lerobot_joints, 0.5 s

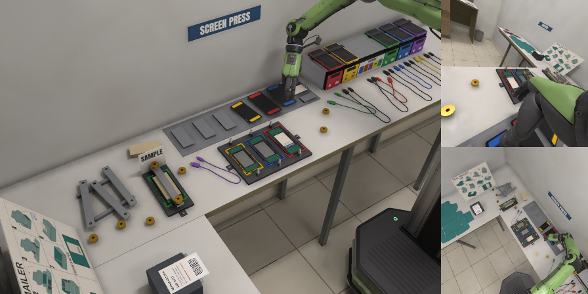R joints -58 94 62 54 65, 307 -579 106, -4 7 -100, 79 62 2, 83, tips 15 -2 124, 24 95 125, 6 96 125, -10 40 66. Torso joints 760. Base. Camera 1258 428 1128, -37 -61 -70, -85 53 -1
{"j1.pos": -58.5, "j2.pos": 94.5, "j3.pos": 61.6, "j4.pos": 53.9, "j5.pos": 65.1, "grip.pos": 87, "thumb_x.pos": 15.2, "thumb_y.pos": -2.5, "thumb_z.pos": 124.4, "index_x.pos": 24.1, "index_y.pos": 95.4, "index_z.pos": 125.1, "middle_x.pos": 6.1, "middle_y.pos": 96.1, "middle_z.pos": 125.4, "ring_x.pos": -10.1, "ring_y.pos": 40.3, "ring_z.pos": 66.2, "t1.pos": 760.1, "forward.pos": 0.0, "left.pos": 0.0, "turn_left.pos": 0.0}

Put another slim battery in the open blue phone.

{"j1.pos": -56.8, "j2.pos": 83.7, "j3.pos": 57.3, "j4.pos": 47.3, "j5.pos": 71.9, "grip.pos": 86, "thumb_x.pos": 15.3, "thumb_y.pos": -2.4, "thumb_z.pos": 124.4, "index_x.pos": 24.0, "index_y.pos": 95.7, "index_z.pos": 125.1, "middle_x.pos": 6.0, "middle_y.pos": 95.5, "middle_z.pos": 125.3, "ring_x.pos": -10.0, "ring_y.pos": 40.3, "ring_z.pos": 66.3, "t1.pos": 759.3, "forward.pos": 0.1, "left.pos": 0.0, "turn_left.pos": 0.0}
